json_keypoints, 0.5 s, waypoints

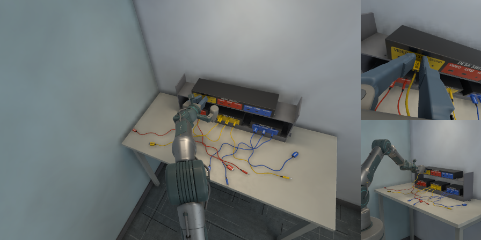R 848 286 201, 94 -7 -33, -7 -100 0, 14. Base. Camera 151 27 945, 54 34 -77, 38 -91 -13
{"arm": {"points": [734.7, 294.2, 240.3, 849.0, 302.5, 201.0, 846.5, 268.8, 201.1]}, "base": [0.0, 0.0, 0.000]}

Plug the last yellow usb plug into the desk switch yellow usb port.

{"arm": {"points": [736.4, 294.3, 237.9, 850.9, 295.2, 200.4, 849.2, 274.9, 200.4]}, "base": [0.3, 0.1, -0.001]}
